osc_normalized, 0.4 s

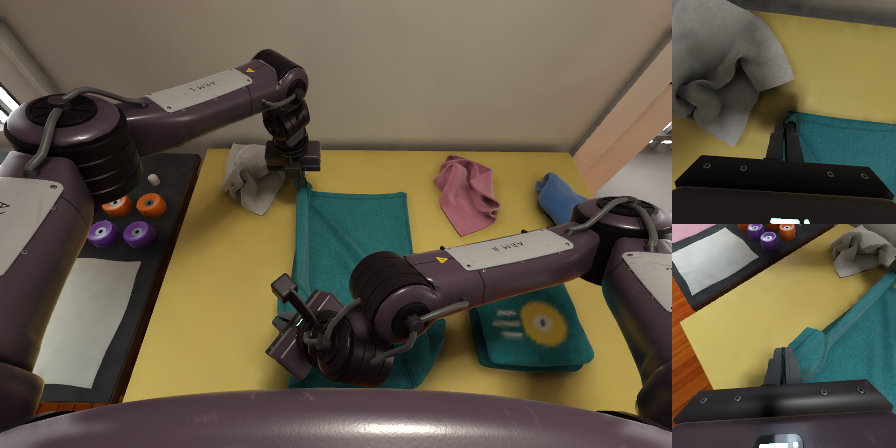R 286 87 894, 38 52 -77, 81 -59 0, 3. L 631 88 844, 14 0 -99, -1 -100 0, 3. Base. Head 0 56. Camera 127 0 1419, 55 0 -83, 0 -100 0

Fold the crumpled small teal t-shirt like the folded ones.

[0.006, 0.316, -0.024, 0.000, 0.000, 0.000, 1.00, 0.003, 0.155, -0.025, -0.002, 0.051, 0.171, 0.92, 0.000, 0.000, 0.000, 0.000, 0.000]
